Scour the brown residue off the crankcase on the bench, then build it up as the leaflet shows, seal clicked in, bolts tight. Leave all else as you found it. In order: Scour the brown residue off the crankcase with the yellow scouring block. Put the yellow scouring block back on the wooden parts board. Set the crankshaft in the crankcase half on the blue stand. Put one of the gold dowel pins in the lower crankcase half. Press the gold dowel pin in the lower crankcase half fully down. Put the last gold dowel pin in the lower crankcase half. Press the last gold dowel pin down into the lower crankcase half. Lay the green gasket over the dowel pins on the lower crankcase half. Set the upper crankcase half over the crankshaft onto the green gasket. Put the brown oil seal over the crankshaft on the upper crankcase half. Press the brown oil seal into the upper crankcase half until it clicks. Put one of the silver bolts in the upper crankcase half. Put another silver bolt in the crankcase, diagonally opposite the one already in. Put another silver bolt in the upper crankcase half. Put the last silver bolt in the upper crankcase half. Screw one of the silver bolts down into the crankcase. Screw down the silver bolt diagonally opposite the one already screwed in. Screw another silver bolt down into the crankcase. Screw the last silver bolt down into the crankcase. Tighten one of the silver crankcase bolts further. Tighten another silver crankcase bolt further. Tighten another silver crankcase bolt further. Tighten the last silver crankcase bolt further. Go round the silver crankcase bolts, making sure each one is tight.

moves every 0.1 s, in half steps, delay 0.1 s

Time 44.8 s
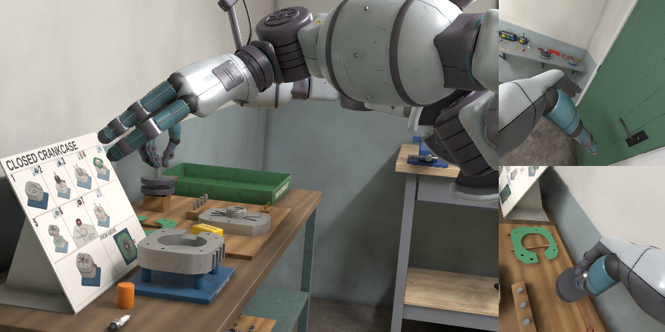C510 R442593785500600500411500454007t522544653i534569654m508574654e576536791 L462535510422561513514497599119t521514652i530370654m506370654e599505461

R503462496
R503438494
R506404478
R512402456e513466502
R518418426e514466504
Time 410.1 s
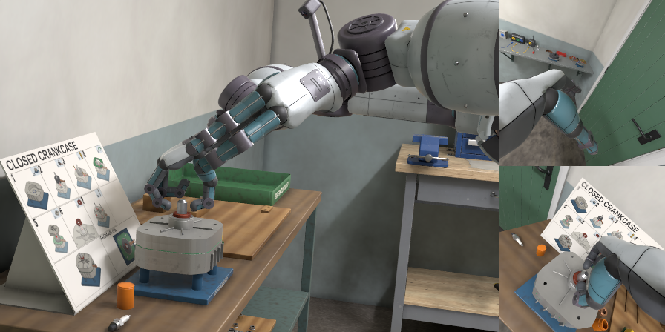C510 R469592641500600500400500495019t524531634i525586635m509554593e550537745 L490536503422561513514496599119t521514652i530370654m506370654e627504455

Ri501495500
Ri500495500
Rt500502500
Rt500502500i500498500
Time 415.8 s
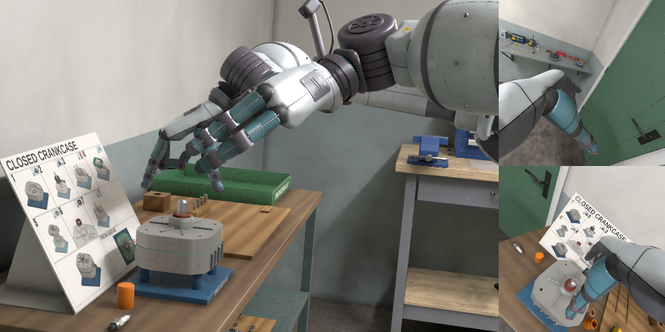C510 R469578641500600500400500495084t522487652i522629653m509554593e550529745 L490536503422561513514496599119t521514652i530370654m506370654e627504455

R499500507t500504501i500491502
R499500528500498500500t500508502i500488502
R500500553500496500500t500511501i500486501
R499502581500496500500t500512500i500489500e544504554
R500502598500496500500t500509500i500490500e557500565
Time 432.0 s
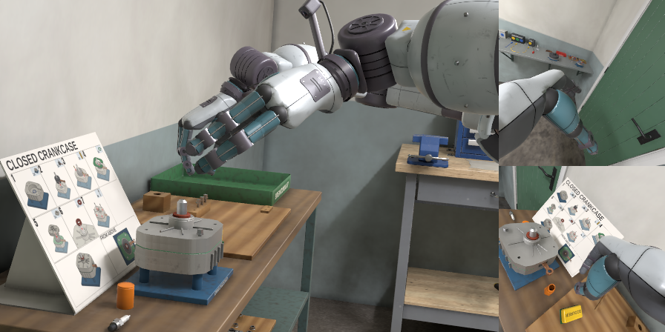C510 R475578693500600500405500470012t521535653i523580655m508554593e586532777 L490536503422561514514496599119t521514652i530370654m506370654e627503455

R492502617e549506526
R491502615e544506521
R491502615e543504520
R492510614e539508517
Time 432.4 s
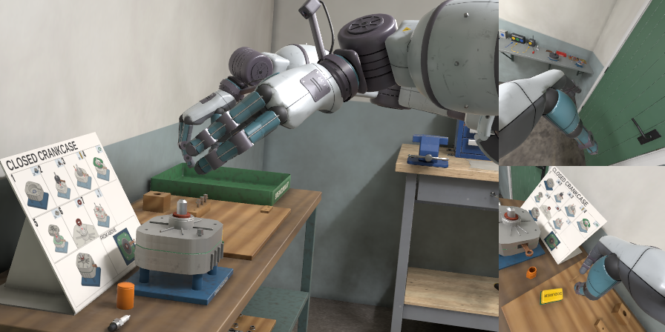C510 R473578717500600500405500470012t521535653i523580655m508554593e596533782 L490536503422561514514496599119t521514652i530370654m506370654e627504455

R492520614e533512514
R492528612e529514511
R491536608e524516510
R492548605e523518508
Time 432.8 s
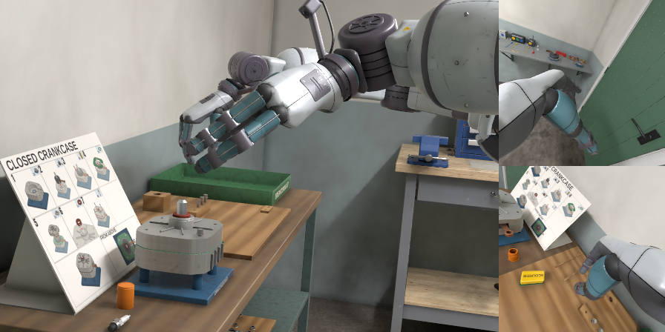C510 R472582740500600500405500470012t521535653i523580655m508554593e603535785 L490535503422560513514496599119t521514652i530370654m506370654e627503455

R493554602e515522506
R490554597e508520502
R494566592500500500500e503524501
R494556584
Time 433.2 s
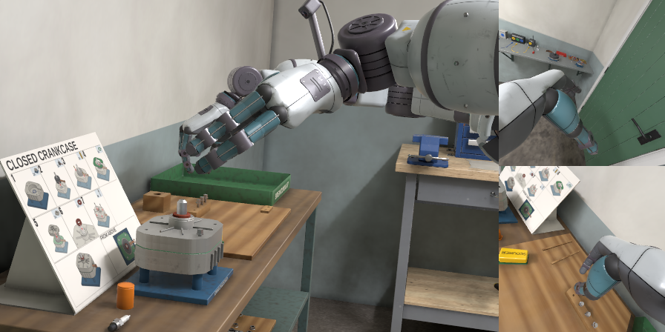C510 R470592761500600500405500470012t521535653i523580655m508554593e606539786 L490536503422561513514496599119t521514652i530370654m506370654e627504455

R495550574
R496538555
R496526539
R497516523
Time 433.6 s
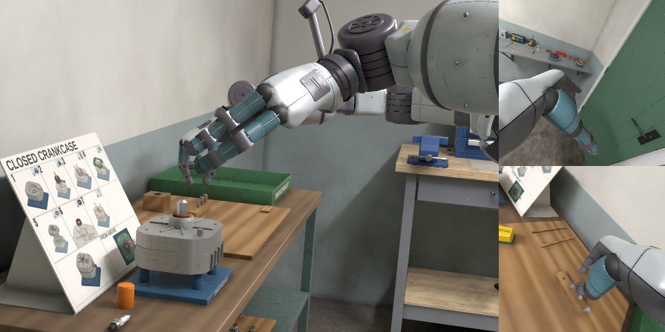C510 R469602776500600499405500470012t521535653i523580655m508554593e606543786 L490536503422561513514497599119t521514652i530370654m506370654e627504455

R499506510
hold
hold
R500500500
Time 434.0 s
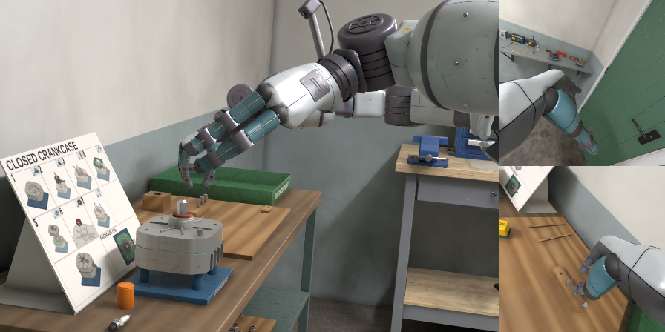C510 R469605779500600500405500470012t521535653i523580655m508554593e605544786 L490536503422561513514496599119t521514652i530370654m506370654e627504455

R500504500
R502516492
R506528485t500501500i500499500
R507532487t500503500i500498500
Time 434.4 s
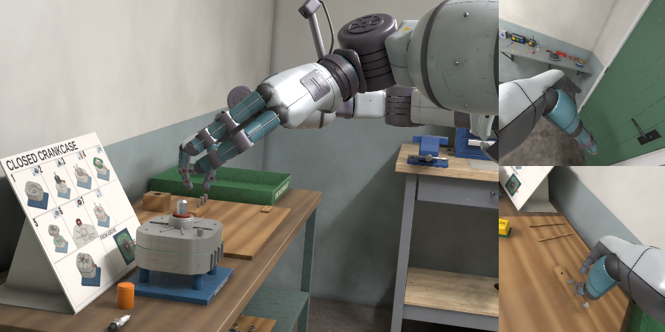C510 R469606778500600500405500470012t521535653i523580655m508554593e605545786 L490536503422561513514496599119t521514652i530370654m506370654e627504455

R503528494t501507499i501494499m500500497
R501524497t500501500i500499500m500500501
R501524497i500501500m500500501e497500499
R500522500t500497501
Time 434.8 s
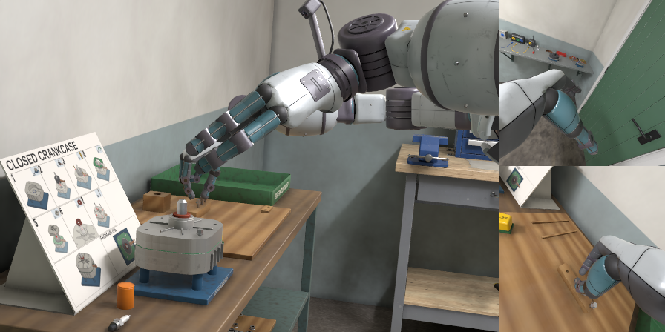C510 R470612776500600500405500470006t521539653i524577654m508554592e606547786 L490536503422561513514496599119t521514652i530370654m506370654e627504455

R500518500
R500514500
hold
hold
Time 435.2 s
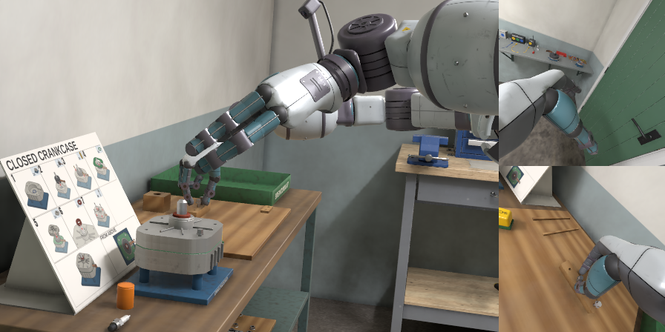C510 R470616776500600500405500470009t521537653i523579654m508554593e606547786 L490536503422561513514496599119t521514652i530370654m506370654e627503455

Rt500503500
Rt500506500i500497501
Rt500506500
Rt500506500i500496500
Rt500505500i501494500
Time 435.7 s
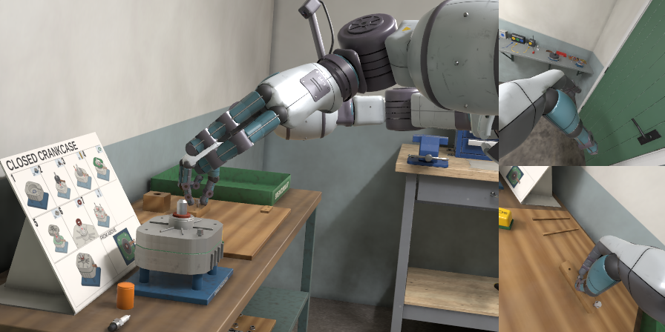C510 R470615776500600500405500470003t521542654i524576655m508554593e606547786 L490536503422561513514496599119t521514652i530370654m506370654e627503455

Rt500500499i501494500
Rt500502499i500499499
Rt501507498i501495498m500500499
Rt501512497i501492497m500499496
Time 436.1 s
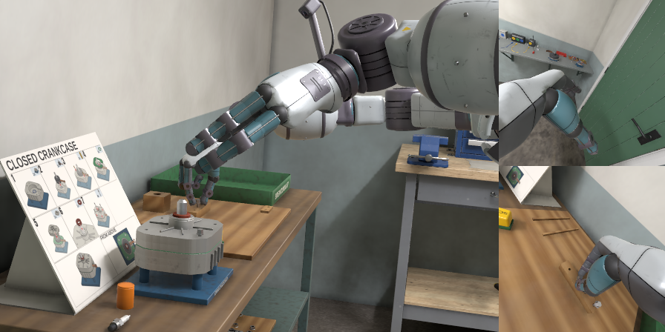C510 R470615776500600500405500470001t521542653i524573656m508554593e606547786 L490536503422561513514496599119t521514652i530370654m506370654e627503455

Rt501514496i502489496
Rm500500496
Rm500500496
Rm500500496
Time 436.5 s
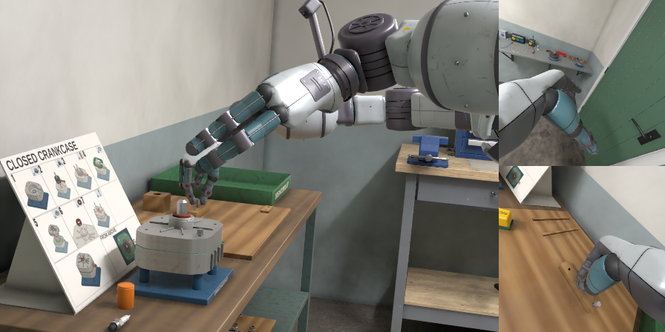C510 R470615776500600500405500470000t520546653i524571654m508554589e606547786 L490536503422561513514496599119t521514652i530370654m506370654e627503455

Rt503511497m500500496
hold
Rm500500496
R500498500
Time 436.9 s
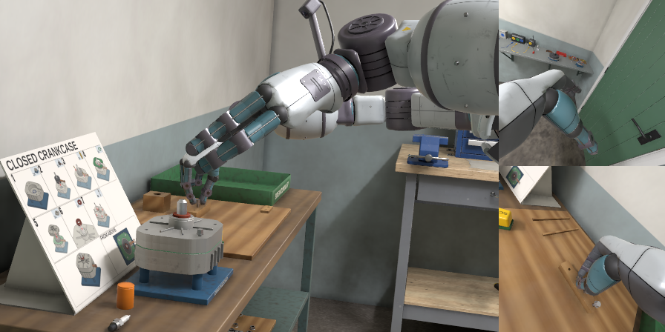C510 R470615777500600500405500470000t521546653i525571654m509554584e606547786 L490536503422561513514496599119t521514652i530370654m506370654e627503455

R499488498m500500496
R499478498
R500470500t503511497m500501498
R500466500
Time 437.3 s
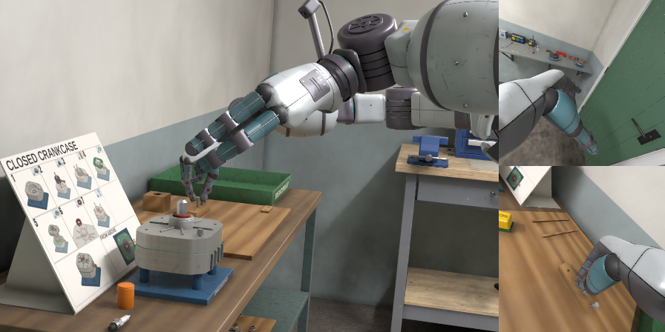C510 R470612776500600500405500470000t521546653i525572654m509554580e606546786 L490536503422561513514497599119t521514652i530370654m506370654e627503455

R500460500
R500460500
R500464500
R500478500
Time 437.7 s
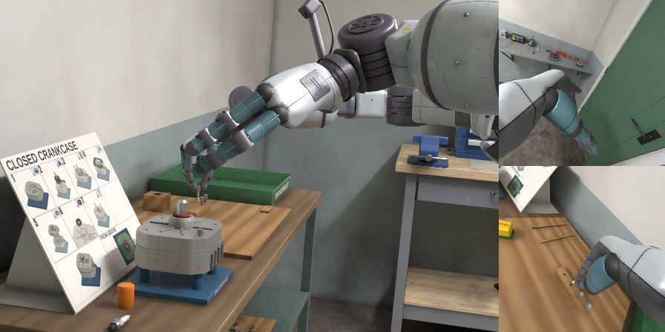C510 R470605776500600500405500470000t522546653i525572654m509555579e606544786 L490536503422561513514496599119t521514652i530370654m506370654e627503455

R500488500
hold
hold
R499498498
R498484485
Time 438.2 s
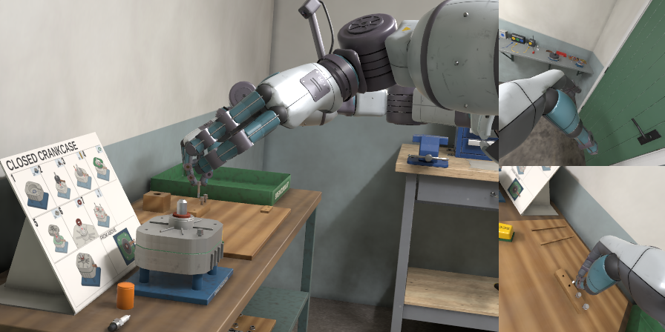C510 R470602776500600500405500470000t522546653i525572654m509555579e606543786 L490536503422561513514496599119t521514652i530370654m506370654e627503455

R496464468
R494442448e493472499
R495430437
R493420426
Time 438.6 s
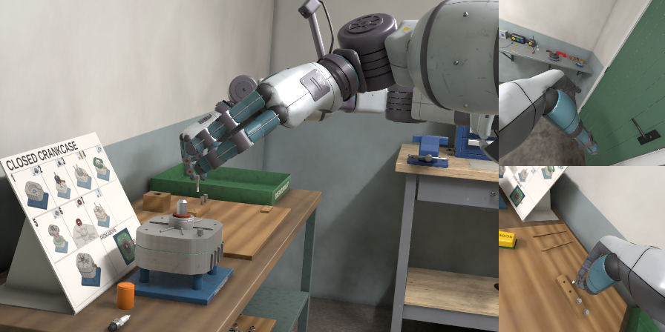C510 R469598772500600500405500470000t522546653i525572654m509555579e606541786 L490536503422561513514497599119t521514652i530370654m506370654e626503455

R491418418
R489422410
R490430405e468468488
R489444398e467470486
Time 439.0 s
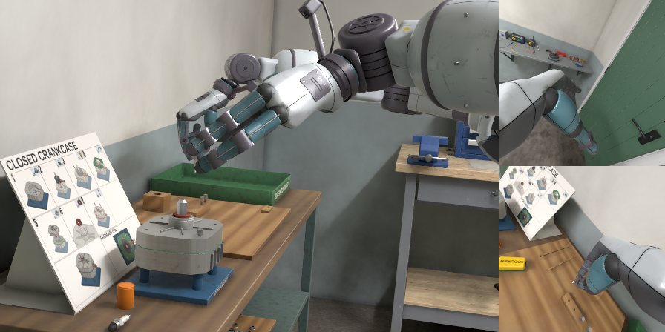C510 R468580754500600500405500470000t522547653i525572654m509555579e602535785 L490536503422561513514497599119t521514652i530370654m506370654e627504455

R489456389e460472481
R487470386
R487482382
R489498382
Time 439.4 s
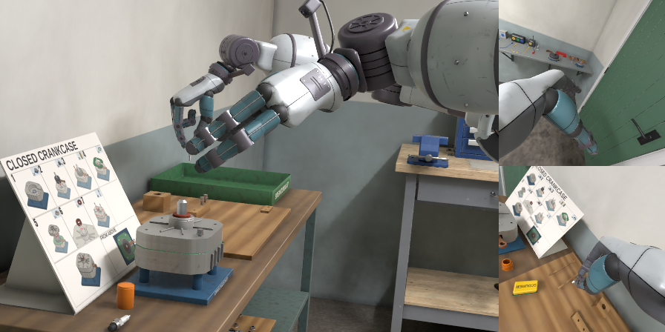C510 R465570733499600500405500470000t522547653i524572654m509555579e595530782 L490535503421560513514497599119t521514652i530370654m506370654e627503455

R487498382e447486470
R487500382
R487500379
R488502381e438494459
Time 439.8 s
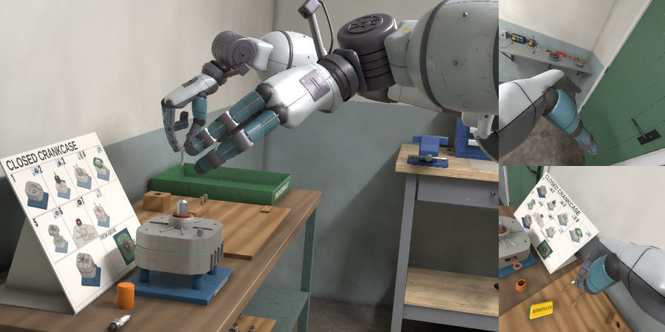C510 R462569709500600500405500470000t522547653i524572654m509555579e584528776 L490536503422561513514497599119t521514652i530370654m506370654e626503455

R488504381e439490456
R488506381e435486449
R488506381
R489510385
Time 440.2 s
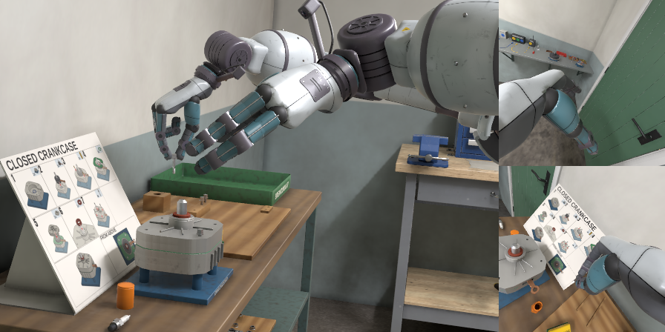C510 R460570687500600500405500470000t522547653i525572654m509555579e572526767 L490536503422561513514497599119t521514652i530370654m506370654e626504455

R489514394
R491518409e448498449
R492524429
R496536456
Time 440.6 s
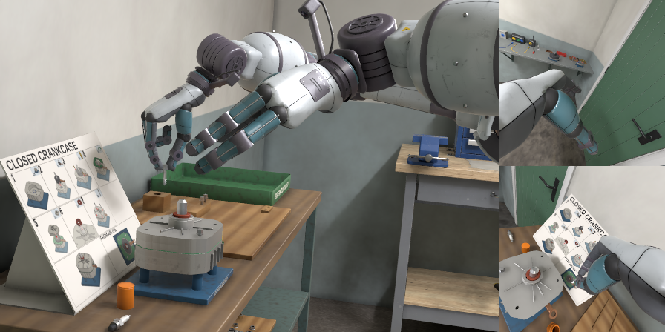C510 R458573662500600500405500470000t522547653i524572654m509555579e560526756 L490536503422561513514497599119t521514652i530370654m506370654e626504455

R498546480
R500548496
R500540500
R500524500
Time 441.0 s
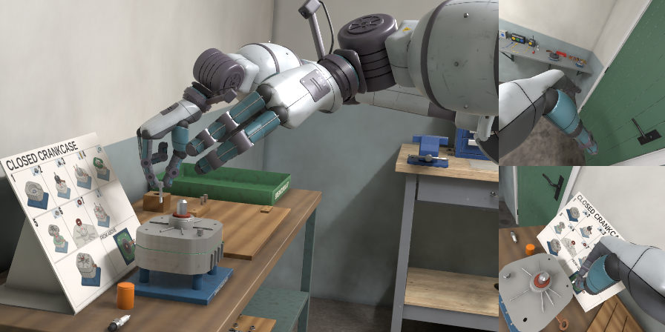C510 R457580656500600500405500470000t522547653i524572654m509555579e556530752 L490536503422561513514496599119t521514652i530370654m506370654e627504455

R500508500
hold
hold
hold
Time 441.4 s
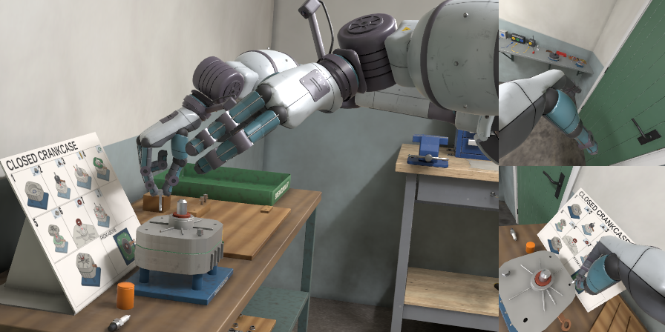C510 R457584656500600500405500470000t522547653i524572654m509555579e556532753 L490536503422561513514496599119t521514652i530370654m506370654e627504455

R500504500
R502508499e499498498
R504512500e499498498
R504510500
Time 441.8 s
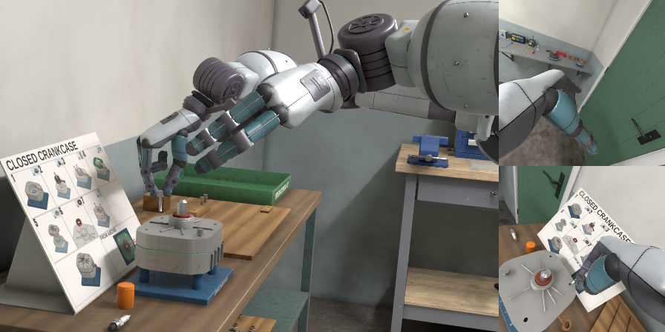C510 R457585656500600500405500470000t522547653i524572654m509555579e556532753 L490536503422561513514496599119t521514652i530370654m506370654e627504455

R503514501
R503512501
R501512502t503511497i501491498m500501499
R500512500
